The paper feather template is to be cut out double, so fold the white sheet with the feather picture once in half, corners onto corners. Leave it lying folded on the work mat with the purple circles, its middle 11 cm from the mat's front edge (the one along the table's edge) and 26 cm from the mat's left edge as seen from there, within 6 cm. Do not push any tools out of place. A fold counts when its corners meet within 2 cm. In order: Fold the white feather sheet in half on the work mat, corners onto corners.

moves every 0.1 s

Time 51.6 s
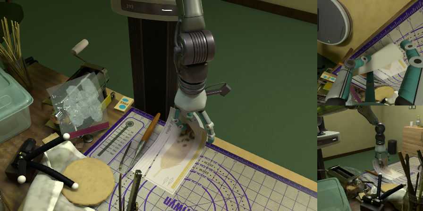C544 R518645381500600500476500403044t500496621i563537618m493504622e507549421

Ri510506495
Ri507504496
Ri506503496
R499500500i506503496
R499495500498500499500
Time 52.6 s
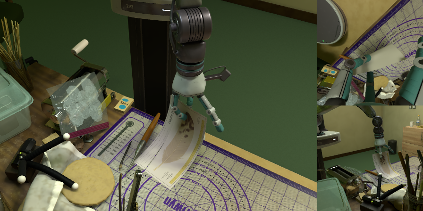C544 R517632379503599489477490403057t500495622i580546609m493504622e505537426

R496462498491490499500
R496469500492486501500
R497476500493484502500
R497481501494483503500
R497483501495483503500
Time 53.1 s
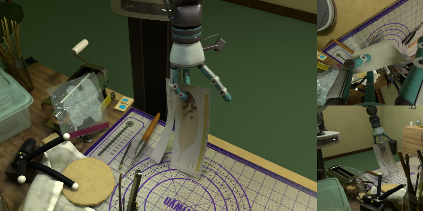C544 R515616378506597476502476403057t500495622i580546609m493504622e502524434

R497484501495483504500
R498486501495484504500
R498488501495484504500
R497491501495483504500
R497494501495483505500
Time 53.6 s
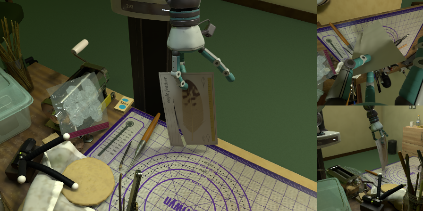C544 R515608379507595469533468411057t500495622i580546609m493504622e500518439

R497496501496484505500
R497499501496484505500
R497500501496484506500
R497499501496484506500
R498499501497486505500
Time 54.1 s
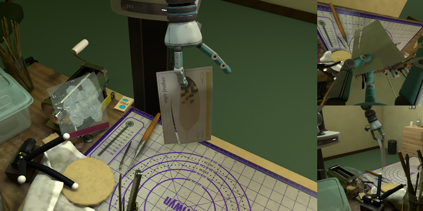C544 R514607379508593464561467428056t500495622i580546609m493504622e500517441

R498500501497488504500
R498501501498491503500
R498500501498494502500
R499500501499497501500
hold
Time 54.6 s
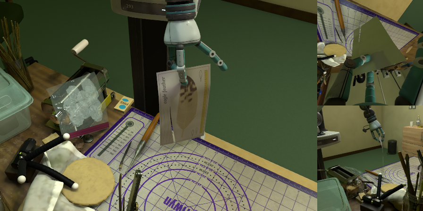C544 R513606379508592462573468439056t500495622i580546609m493504622e499516442

hold
hold
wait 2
R497509499497499500500
R496517498493498499500
R498523495490499499500
